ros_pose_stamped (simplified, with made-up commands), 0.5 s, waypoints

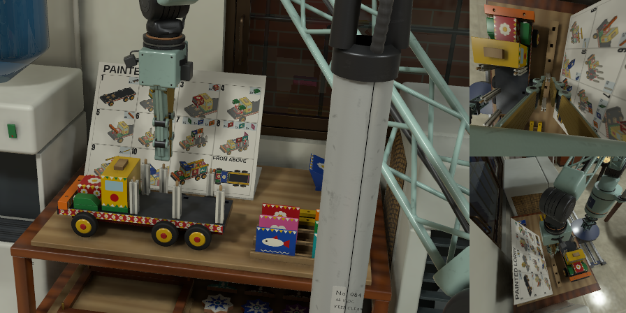R 795 590 146, 0 0 -100, 100 -1 0, 13. Camera -606 243 756, 91 12 -40, 15 -99 4
pose: {position: {x: 0.7950, y: 0.5900, z: 0.1463}, orientation: {x: -0.710, y: -0.704, z: 0.001, w: 0.002}}
gripper: {position: 0.0130}

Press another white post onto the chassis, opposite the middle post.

pose: {position: {x: 0.7948, y: 0.5898, z: 0.1444}, orientation: {x: -0.710, y: -0.704, z: -0.002, w: 0.000}}
